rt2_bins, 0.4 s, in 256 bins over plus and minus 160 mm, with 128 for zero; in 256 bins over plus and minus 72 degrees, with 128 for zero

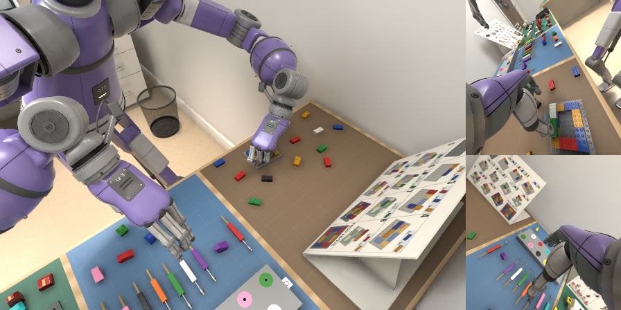R 419 -206 225, 0 0 -100, 100 0 0, 96, tips 15 -12 123, 21 106 124, 4 106 125, -13 107 122. L 433 157 42, 0 1 -100, 6 100 1, 29, tips 16 -17 107, 16 -78 108, 7 -44 74, -10 -40 66. Base. Camera 658 -331 655, -37 55 -75, 85 52 -4

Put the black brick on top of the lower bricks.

0 128 128 128 128 128 128 0 128 128 128 128 128 128 128 128 128 128 128 128 136 121 128 128 128 188 180 128 127 127 128 129 127 128 128 128 128 128 128 128 128 128
